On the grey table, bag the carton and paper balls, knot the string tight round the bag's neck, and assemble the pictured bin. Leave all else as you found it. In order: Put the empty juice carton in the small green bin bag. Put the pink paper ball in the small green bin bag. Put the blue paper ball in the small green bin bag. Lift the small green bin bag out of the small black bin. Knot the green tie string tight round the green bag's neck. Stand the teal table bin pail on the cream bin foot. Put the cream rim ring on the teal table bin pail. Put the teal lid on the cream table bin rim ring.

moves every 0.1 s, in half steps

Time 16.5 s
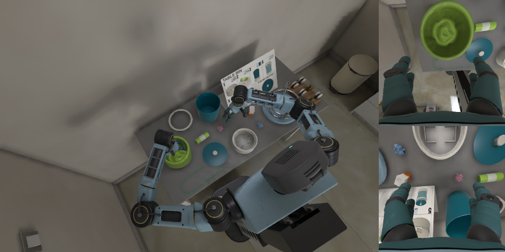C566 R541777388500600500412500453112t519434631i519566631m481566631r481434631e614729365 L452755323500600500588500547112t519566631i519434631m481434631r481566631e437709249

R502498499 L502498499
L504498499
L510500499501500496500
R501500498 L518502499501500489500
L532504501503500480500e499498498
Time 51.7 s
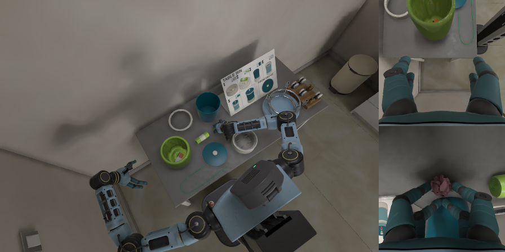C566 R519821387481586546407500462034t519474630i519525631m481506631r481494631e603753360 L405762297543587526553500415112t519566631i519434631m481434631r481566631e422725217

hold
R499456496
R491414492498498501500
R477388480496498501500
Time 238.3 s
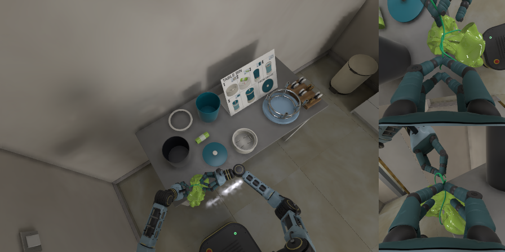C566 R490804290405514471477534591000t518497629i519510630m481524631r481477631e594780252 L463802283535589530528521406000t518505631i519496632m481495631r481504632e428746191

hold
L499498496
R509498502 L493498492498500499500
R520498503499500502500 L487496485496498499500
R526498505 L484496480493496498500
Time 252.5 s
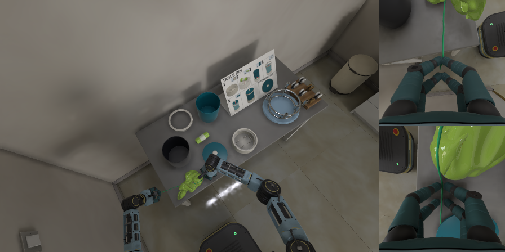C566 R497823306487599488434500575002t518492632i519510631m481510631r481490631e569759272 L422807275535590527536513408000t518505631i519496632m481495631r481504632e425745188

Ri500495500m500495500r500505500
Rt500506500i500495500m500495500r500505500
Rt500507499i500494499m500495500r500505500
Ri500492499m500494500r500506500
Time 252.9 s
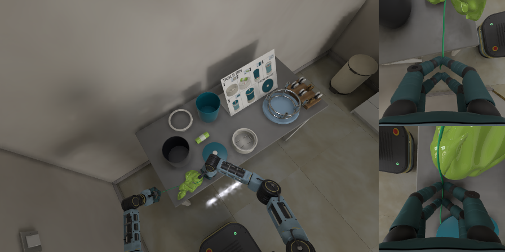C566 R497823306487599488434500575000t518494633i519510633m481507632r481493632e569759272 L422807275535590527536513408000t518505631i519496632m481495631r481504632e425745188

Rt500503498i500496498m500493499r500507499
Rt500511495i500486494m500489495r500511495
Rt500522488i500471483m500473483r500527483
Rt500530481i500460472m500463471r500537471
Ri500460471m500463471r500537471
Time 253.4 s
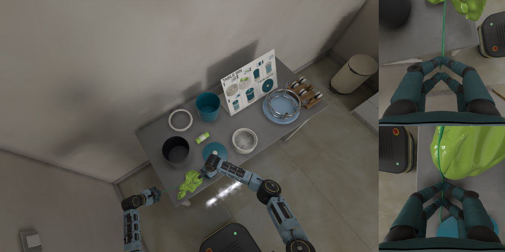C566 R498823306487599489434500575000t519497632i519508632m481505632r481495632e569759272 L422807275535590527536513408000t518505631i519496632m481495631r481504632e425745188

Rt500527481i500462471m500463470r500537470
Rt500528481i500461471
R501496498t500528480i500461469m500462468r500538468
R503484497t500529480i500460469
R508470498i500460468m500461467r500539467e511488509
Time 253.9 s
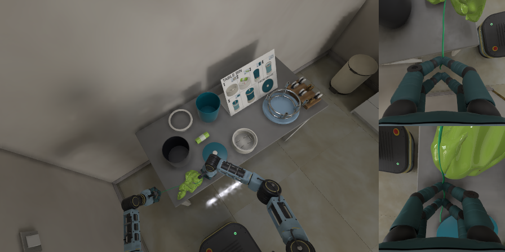C566 R498822306487599489434500575000t519497632i519507632m481505632r481495632e570759272 L422807275535590527536513408000t518505631i519496632m481495631r481504632e425745188

R510462497499502502500t500529479i500459467m500460466r500539466e518484511 L501500496
R512462497496506507500e524490510 L500504494
R513466496491514513500 L498510492
R518470497487524519500 L497514490
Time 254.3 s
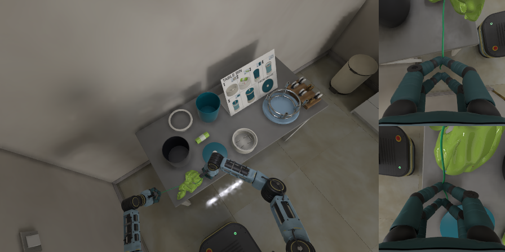C566 R499816306482597487438499578000t519497632i519507632m481505632r481496632e575757274 L421809275535590527536513408000t518505631i519496632m481495631r481504632e425746188

R518472499484528523500 L497518488
R518472499484528523500 L497518488
R515480500489520518500
L500506494
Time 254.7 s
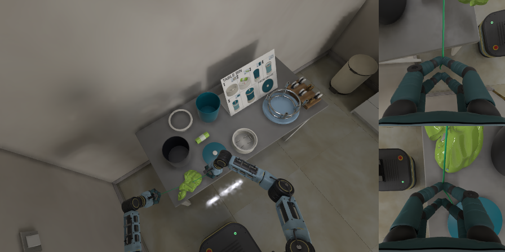C566 R502811306468593482450499587000t519497632i519507632m481505632r481496632e583759273 L421811273535590527536513408000t518505631i519496632m481495631r481504632e425747187

hold
hold
hold
hold
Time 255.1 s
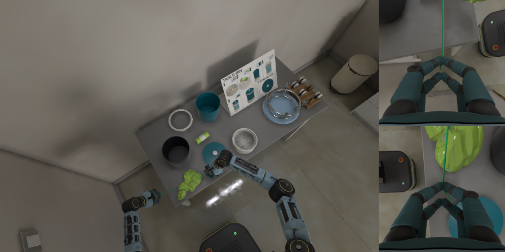C566 R502811306467593482451499587000t519497632i519507632m481505632r481496632e584759273 L421812273535590527536513408000t518505631i519496632m481495631r481504632e425747187

hold
R506500498 L497498497502500501500
R508502500 L493500496
R513502502 L488502493
R513502502 L488502493
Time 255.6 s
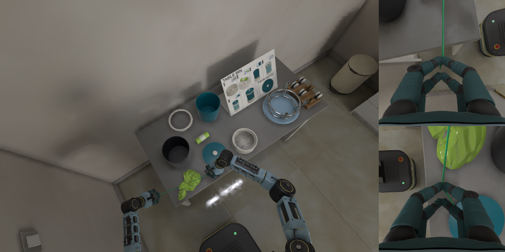C566 R503812306467593482451499587000t519498632i519507632m481505632r481496632e585759273 L419812273535590527536514408000t518505631i519496632m481495631r481504632e425747186

R514502504 L488502493
R513502502498500499500 L489502493
R511502501 L492500494
R506500500
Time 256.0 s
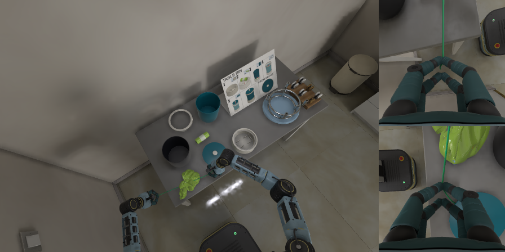C566 R505812307468593481451501587000t519498632i519507632m481505632r481496632e586759273 L417813272535590528536514408000t518505631i519496632m481495631r481504632e425748186

hold
L501498498
hold
hold
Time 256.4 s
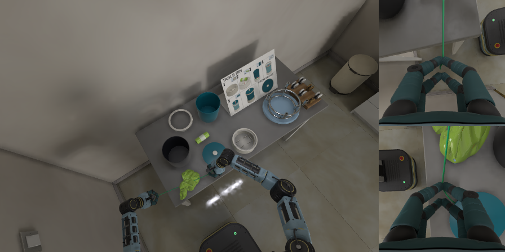C566 R505813307468593481451501587000t519498632i519507632m481505632r481496632e586759273 L417813272535590528536514408000t518505631i519496632m481495631r481504632e425747186

hold
hold
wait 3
R504498499 L499498496
R506498500502500501500
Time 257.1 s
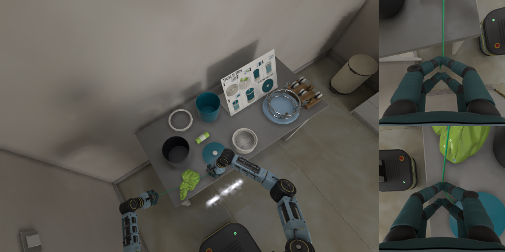C566 R505812307468593481451501587000t519498632i519507632m481505632r481496632e586759273 L417813272535590528536514408000t518505631i519496632m481495631r481504632e425747186

R506498500 L496498495
R506498500 L496498495
R506498500 L496498495
R508498500 L496500495
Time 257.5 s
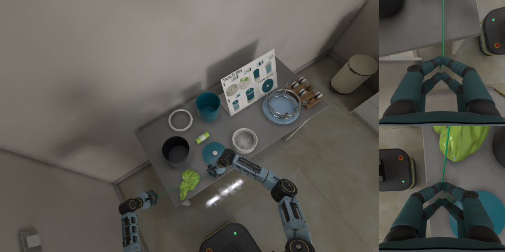C566 R506812307467593482451500587000t519498632i519507632m481505632r481496632e587759273 L416813272535590527536514408000t518505631i519496632m481495631r481504632e425747186

R506498500
L499498496
hold
hold
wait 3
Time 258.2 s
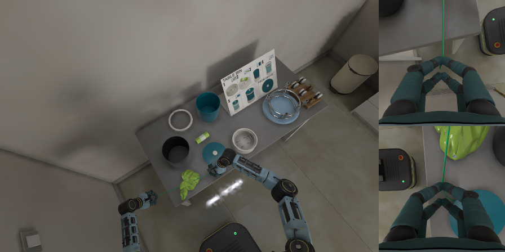C566 R506812308467593482451500587000t519498632i519507632m481505632r481496632e587759273 L416813271535590528536514408000t518505631i519496632m481495631r481504632e425747186

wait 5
R504500499 L499498496
R506500500 L497498497498500501500
R508500500 L494498495
R509498502 L494498495
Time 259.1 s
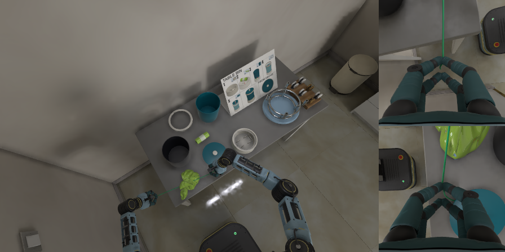C566 R507813308467593482451500587000t519498632i519507632m481505632r481496632e588759273 L415813271535590527536514408000t518505631i519496632m481495631r481504632e425747187

R509498502 L494498495
L494498495
R506500500
hold
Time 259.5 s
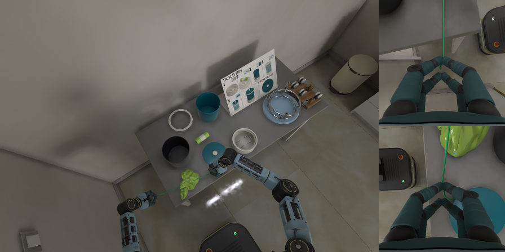C566 R508813308467593482451500587000t519498632i519507632m481505632r481496632e588759273 L414813271535590527536513408000t518505631i519496632m481495631r481504632e425747187

hold
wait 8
R504498499 L498498494
L496496495
R506498500499500498500 L494496493
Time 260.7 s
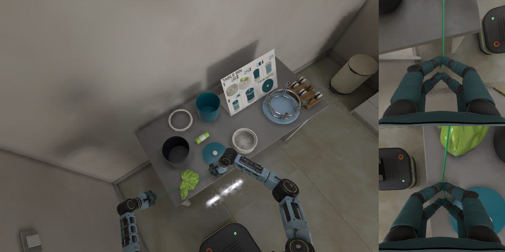C566 R508813308467593482451500587000t519498632i519507632m481505632r481496632e588759273 L414813271534590527536513408000t518505631i519496632m481495631r481504632e425747187

R506498500 L494496493502498499500
R507496502 L494498493
R506498500 L494498493
R506498500
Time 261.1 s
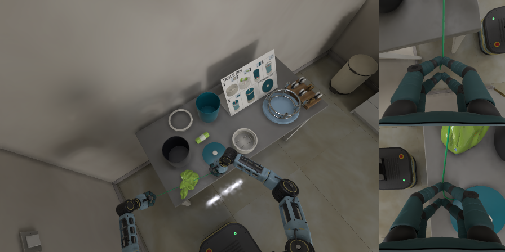C566 R509812308468593481451500587000t518498631i519507632m481505632r481496632e588759273 L413813270535590527537514408000t518505631i519496632m481495631r481504632e425747186

hold
hold
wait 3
R499502498 L503502497
R494506495 L510506499500502500500
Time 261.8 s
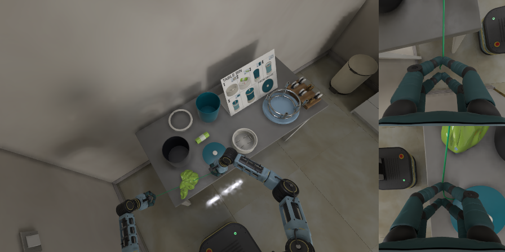C566 R509813308468593482451500587000t518498631i519507632m481505632r481496632e588759273 L413813270535590528537514408000t518505631i519496632m481495631r481504632e425747186

R490510495 L515510502
R488510493501500502500 L516510504
R490506495
L506502498
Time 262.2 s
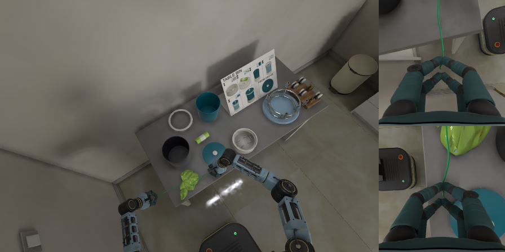C566 R507814308467593482451500587000t518498631i519507632m481505632r481496632e587760273 L415815271535590527536514408000t518505631i519496632m481495631r481504632e426748187

hold
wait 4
L504498499
hold
hold
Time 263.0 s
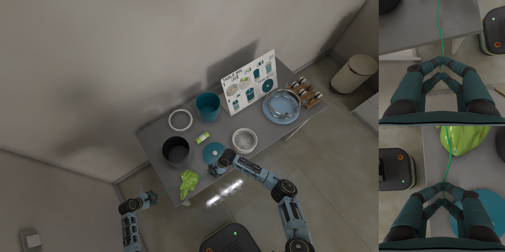C566 R507814308467593482451500587000t518498631i519507632m481505632r481496632e587760272 L415815271535590527536514408000t518505631i519496632m481495631r481504632e426748187

hold
Rm500461467r500539467 Lt500472481m500538469r500461467
Rt500519487i500469478m500471478r500529478 Lt500481487i500529478m500528479r500471478
Rt500498496i500493493m500495493r500505493 Lt500500497i500505494m500505495r500496494
Rt500483500i500511499m500514499r500486499 Lt500514500i500486499m500487500r500515499
Rt501481500i500515500m500516500r500484500 Lt500516500i500482500m500485500r500517500
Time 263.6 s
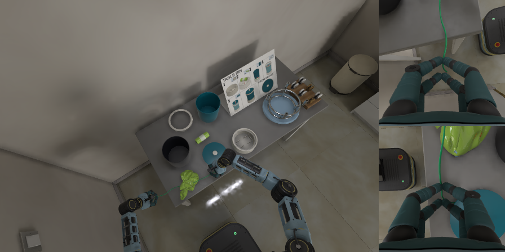C566 R507814308467593482451500587000t518492630i519509630m481507630r481493630e587760272 L416815271535590527536514408001t518510630i519493630m481492630r481507630e426748187

Rt501482501i500516501 Lt500515501i500482501
Rt500493501i500508501 Lt500506501i500491501
Rt500499500i500502500 Lt500500501i500498500
Rt500502500m500501500 Lt500498500i500501500r500501500
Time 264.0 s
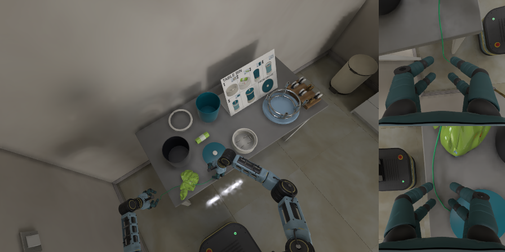C566 R507814308467593482451500587030t519477631i519522631m481521631r481480631e587760272 L416815271535590527536514408029t518523631i519478631m481480631r481521631e426748187

Rt500502500i500499500
hold
hold
hold
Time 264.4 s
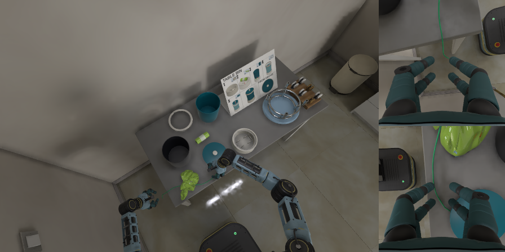C566 R507814308467593482451500587027t519479631i519521631m481521631r481479631e587760272 L416815271535590527536514408026t518521631i519479631m481479631r481521631e426748187

hold
hold
R502494499 L501494498
R504474499 L498478494
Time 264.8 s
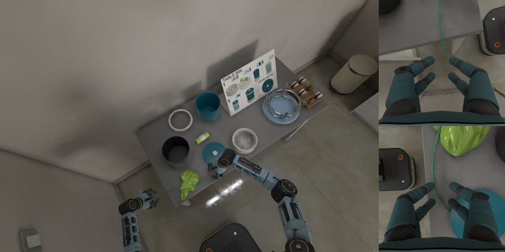C566 R507814308467593482451500587026t519479631i519521631m481521631r481479631e587760272 L416815271535590527536514408026t518521631i519479631m481479631r481521631e426748187

R506452500 L493460492
R507434502 L491448490
R507428502 L491442490
R507428502 L489442491
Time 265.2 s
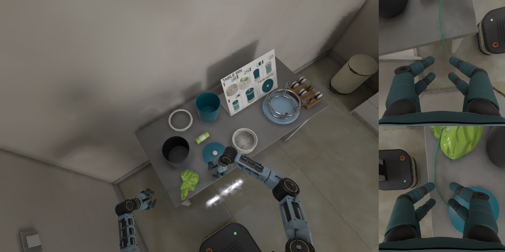C566 R508805308467593482451500587026t519479631i519521631m481521631r481479631e589757274 L414807270535590527536514408026t518521631i519479631m481479631r481521631e423746184

R509432502 L489444491
R506452500 L494460493
hold
hold
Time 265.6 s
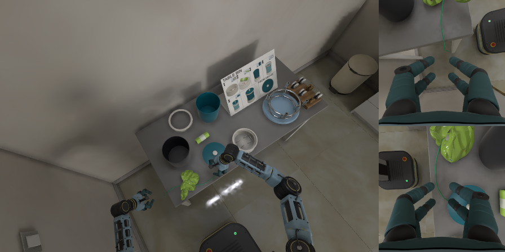C566 R509796309467593482451500587026t519479631i519521631m481521631r481479631e589754275 L412800269535590527536514408026t518521631i519479631m481479631r481521631e421743183

hold
hold
L501498498
hold
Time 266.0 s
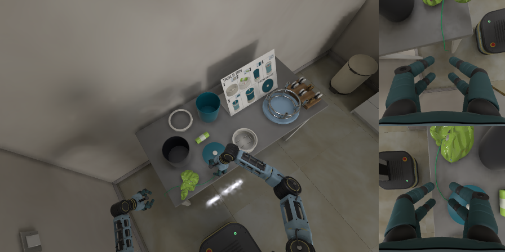C566 R509796309467593482451500587026t519479631i519521631m481521631r481479631e589754275 L412800269535590527536514408026t518521631i519479631m481479631r481521631e421743183

hold
hold
hold
L520476484493488504500t500503500i500498500m500497500r500503500e484482480
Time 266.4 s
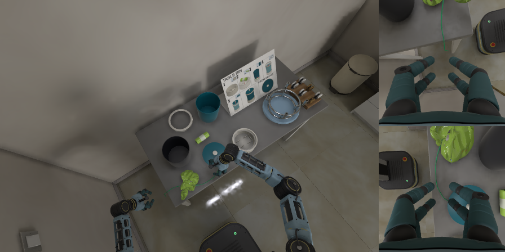C566 R509796309467593482451500587026t519479631i519521631m481521631r481479631e589754275 L412800269535590527536514408026t518521631i519479631m481479631r481521631e421743183

L539454470486476508500t500515500i500486500m500485500r500514500e472472456
L552438458481468512500t500516500i500483500m500483500r500517500
L557434454479466514500
L556432456477464515500m500493500r500507500
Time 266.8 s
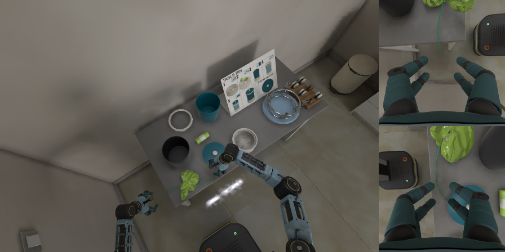C566 R509796309467593482451500587026t519479631i519521631m481521631r481479631e589754275 L419791264525594523550508414055t518536631i519465631m481465631r481535631e416738175

L556434456477464513500i500497500
L556434456477464513500
L556432456477464513500
L557432458477466513500
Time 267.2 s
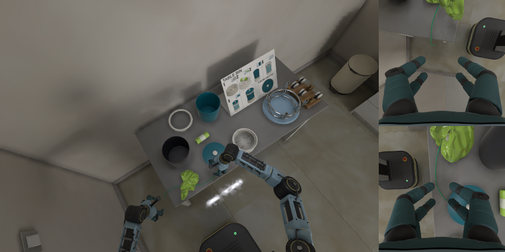C566 R509796309467593482451500587026t519479631i519521631m481521631r481479631e589754275 L428781257514598516565503424059t518537631i519462631m481462631r481537631e415732172

L557432458477466513500
L557434458477466513500
L553438459479466513500
L537456470486476510500
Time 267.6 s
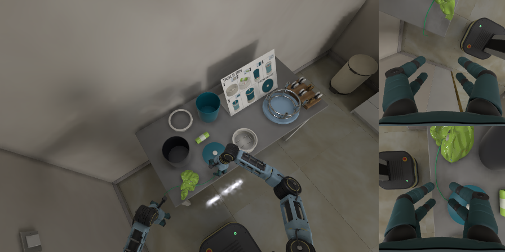C566 R509796309467593482451500587026t519479631i519521631m481521631r481479631e589754275 L437770250504600505579500439059t518537631i519462631m481462631r481537631e415727175

L520476484491488505500
L507492494496496501500
R499498498
L499498498
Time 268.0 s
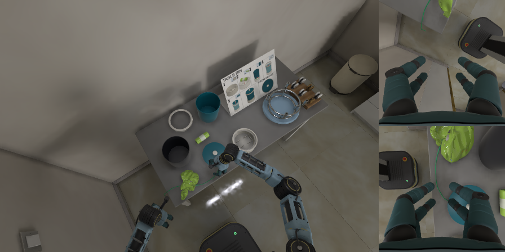C566 R509796309467593482451500587026t519479631i519521631m481521631r481479631e589754275 L440766247500600500584500446059t518537631i519462631m481462631r481537631e416726176

hold
hold
B502499499
B507496496
B514491492
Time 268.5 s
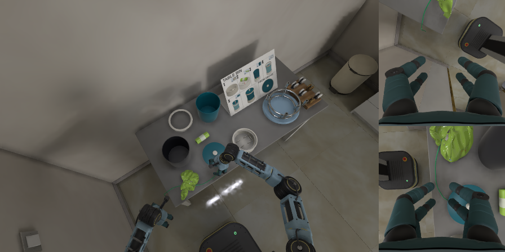C566 R509795310467593482451500587026t519479631i519521631m481521631r481479631e590754276 L440765248500600500584500446059t518537631i519462631m481462631r481537631e416726178

B522486487
B530482483
B536478479
B541474476
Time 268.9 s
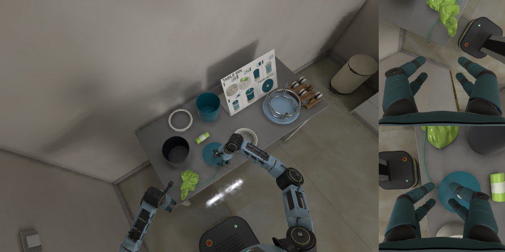C566 R516796326466593484456500590026t519479631i519521631m481521631r481479631e595754288 L444765268500600500581500441059t518537631i519462631m481462631r481537631e417726199

B546471474
B550469472
B552467470
B553466468
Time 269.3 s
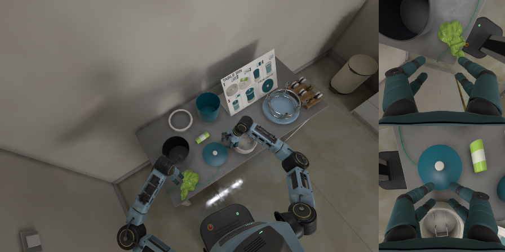C566 R530796352465593486464500593026t519479631i519521631m481521631r481479631e606754308 L454765301500600500576500435059t518537631i519462631m481462631r481537631e420726234

L503498497 B553466468
B553466469
B551467471
B548470472
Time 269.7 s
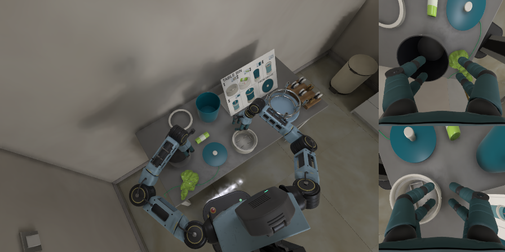C566 R549796379464593490472500596026t519479631i519521631m481521631r481479631e620754328 L468765335500600500569500428059t518537631i519462631m481462631r481537631e428726272

B544473474
B539475477
B534479481
B527483484
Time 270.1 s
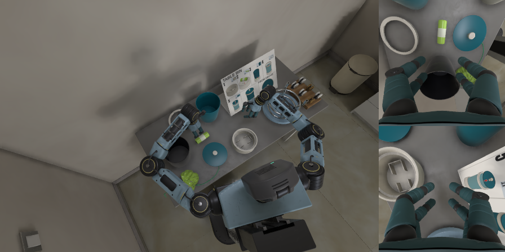C566 R564796399463593492479500598026t519479631i519521631m481521631r481479631e631754343 L481765361500600499564500423059t518537631i519462631m481462631r481537631e436726300

B520488488
B513492493
hold
hold
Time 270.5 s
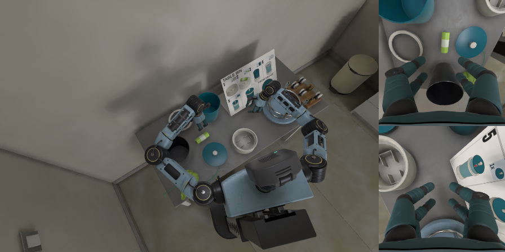C566 R570796406463593493482500598026t519479631i519521631m481521631r481479631e636754347 L486765369500600499562500422059t518537631i519462631m481462631r481537631e439726310

hold
hold
hold
hold
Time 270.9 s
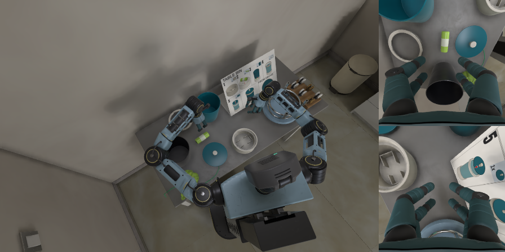C566 R569796405463593493482500598026t519479631i519521631m481521631r481479631e635754347 L485765368500600500562500422059t518537631i519462631m481462631r481537631e439726309

hold
hold
hold
hold
